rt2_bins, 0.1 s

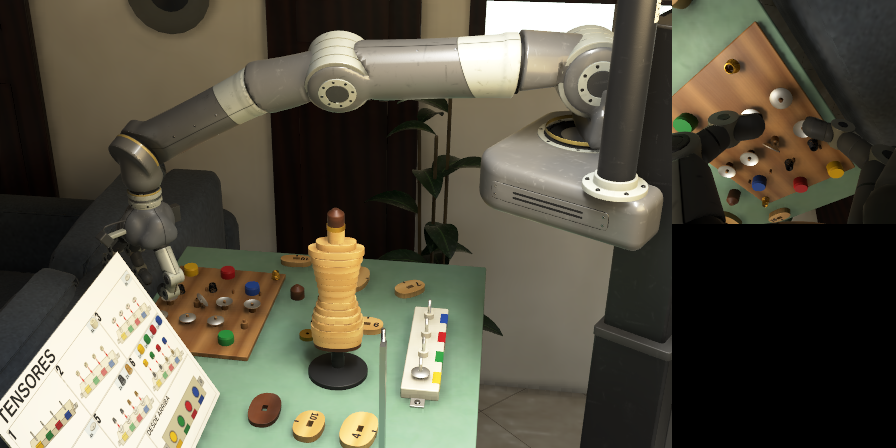R 708 367 79, 0 0 -100, 98 -17 0, 36, tips 0 -31 158, 30 124 157, 0 29 160, -30 124 157. Base. Camera -520 1336 981, 56 -69 -45, -78 -63 -1

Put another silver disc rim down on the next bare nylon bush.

0 128 128 122 128 128 128 195 128 128 128 128 128 128 128 128 128 128 128 128 128 128 128
